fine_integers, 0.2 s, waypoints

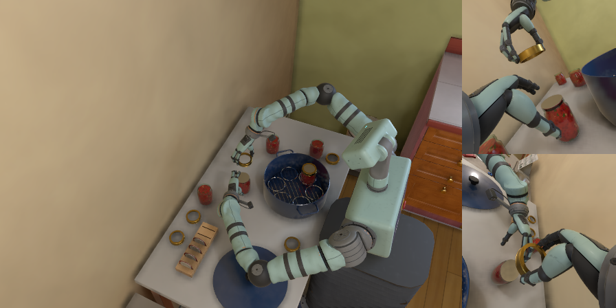R 576 -24 1061, -2 1 -100, 54 84 -1, 58, tips 13 3 105, 18 74 106, 3 73 105. L 573 29 952, 0 -65 -76, -51 65 -56, 81, tips 12 8 104, 18 -88 105, 3 -87 106. Base. Camera 105 937 2345, 32 -57 -76, -90 -44 -4
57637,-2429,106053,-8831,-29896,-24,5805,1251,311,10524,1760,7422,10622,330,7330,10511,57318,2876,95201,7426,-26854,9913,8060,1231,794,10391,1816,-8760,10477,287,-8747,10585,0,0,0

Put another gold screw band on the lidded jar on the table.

58367,-2025,97369,-8618,-30147,-62,4339,1365,2522,10420,1767,6199,10576,328,6348,10350,58571,2933,91808,11027,-20687,9393,8060,1240,1022,10319,1811,-8930,10355,294,-8938,10566,36,-51,1
